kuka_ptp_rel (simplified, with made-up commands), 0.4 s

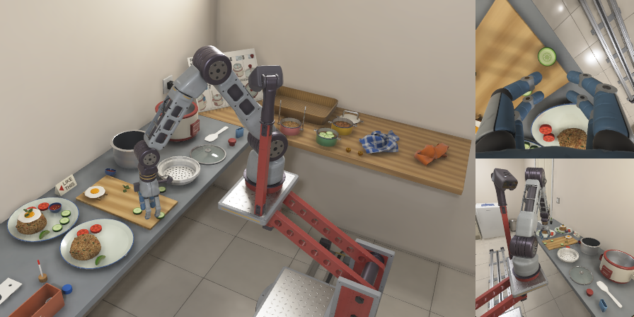R joints -54 29 117 0 33 -88, 558 397 66, 2 2 -100, -79 61 0, 38, tips 18 -27 147, 18 27 147, -18 27 146, -18 -27 146. Torso joints 436. Base. Camera -320 1442 1183, 37 -75 -55, -88 -47 4

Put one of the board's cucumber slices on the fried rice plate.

PTP_REL {A1 1.59, A2 -0.11, A3 3.07, A4 0.90, A5 -2.41, A6 -0.91}
